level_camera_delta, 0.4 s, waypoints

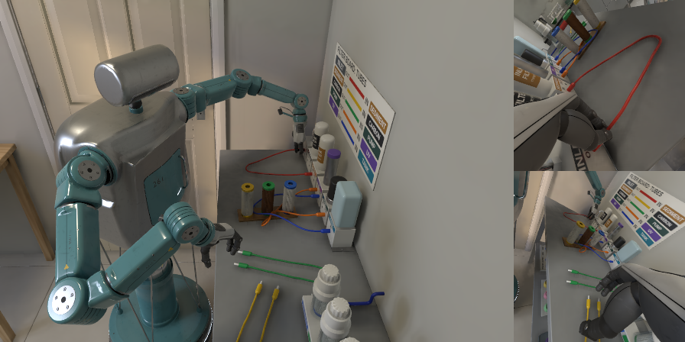R -73 743 652, 0 100 -1, 72 0 69, 58, tips 15 10 124, 21 83 125, 4 83 125. L 216 884 1414, 10 96 25, -5 -25 97, 0, tips 21 -40 124, 21 -51 126, 4 -56 125. Base. Camera 928, 2 58 81, 100 -3 0

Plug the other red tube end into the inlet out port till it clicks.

R501501500500499500501t500500500i500500500m499500500 L494487500500500499530t493517500i501480499m500486500 B500500500
